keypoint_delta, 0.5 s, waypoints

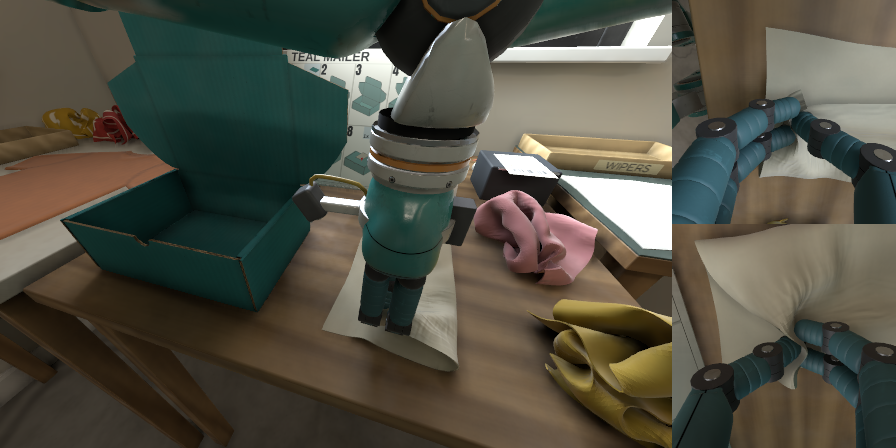R 124 205 378, 0 100 -1, -28 -1 -96, 0, tips 0 4 142, 12 15 146, -12 17 145. L 48 207 142, -1 100 0, 29 1 96, 0, tips 0 14 144, 12 3 145, -12 2 145. Base. Head 0 35. Camera 244, 0 57 82, 100 0 0

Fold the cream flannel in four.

R497503504500500500500500500t500514491i500484494m500489496 L495502504t500482491i500513493m500512493 B500500500 E500500
